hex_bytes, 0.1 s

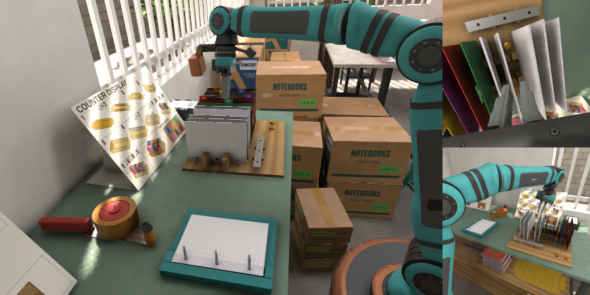R -1 339 920, -5 97 -22, -20 -22 -95, 13. Base. Camera 1369, -3 51 86, 100 5 0

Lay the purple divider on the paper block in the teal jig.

7D16FF8068758037F7E1E800800800
